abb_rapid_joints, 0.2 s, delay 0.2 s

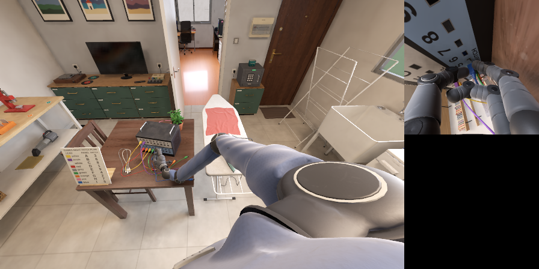R joints 54 21 -121 64 57 -46 -72, 967 -126 819, 99 1 -13, -12 50 -86, 0, tips 0 -16 168, 15 10 175, -15 -25 119. Torso joints 915. Base. Camera 128 -50 1736, 61 -39 -69, -54 -84 0
MoveAbsJ [53.9,21.2,-121.1,64.2,57.1,-45.9,-72.0], vmax, fine, tool0;
g_MoveTo 0.0;
Set_thumb [0.0,-16.1,168.3];
Set_index [15.2,9.7,174.9];
Set_middle [-15.2,-25.4,118.9];
Set_torso [915.4];
Set_base [0.0,0.0,0.0];

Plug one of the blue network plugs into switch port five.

MoveAbsJ [54.4,21.7,-120.9,65.1,55.9,-46.1,-72.4], vmax, fine, tool0;
Set_thumb [0.0,-10.1,164.3];
Set_index [15.2,-1.7,169.6];
Set_middle [-15.2,-24.9,118.8];
Set_base [0.1,-0.1,0.0];
